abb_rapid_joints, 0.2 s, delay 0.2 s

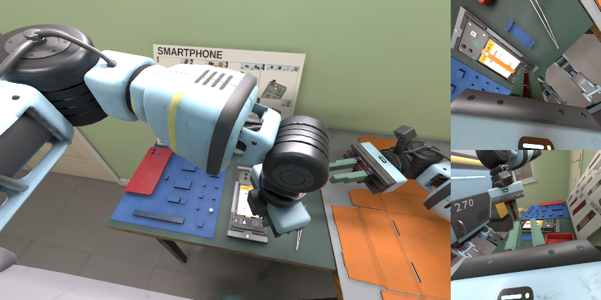R joints 87 54 -65 86 -19 81 -97, 476 -191 111, -32 95 0, 95 32 0, 20. L joints 134 5 -98 109 97 -80 -142, 371 -51 69, 1 1 -100, -91 -41 -1, 10. Torso joints 304. Base. Head 9 49. Camera 223 12 439, 65 10 -75, 15 -99 0
T_ROB_R: MoveAbsJ [87.2,54.3,-64.5,85.9,-18.9,80.8,-96.6], vmax, fine, tool0;
T_ROB_R: g_MoveTo 19.7;
T_ROB_L: MoveAbsJ [133.6,4.7,-98.3,109.3,96.8,-80.1,-142.2], vmax, fine, tool0;
T_ROB_L: g_MoveTo 10.0;
Set_torso [303.8];
Set_base [0.0,0.0,0.0];
Set_head [8.7,48.6];

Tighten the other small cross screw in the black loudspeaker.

T_ROB_R: MoveAbsJ [87.2,54.3,-64.6,85.9,-19.0,80.8,-96.6], vmax, fine, tool0;
T_ROB_L: MoveAbsJ [132.8,5.1,-97.3,109.1,97.0,-81.1,-155.0], vmax, fine, tool0;
T_ROB_L: g_MoveTo 0.0;
Set_base [-0.1,0.0,0.0];
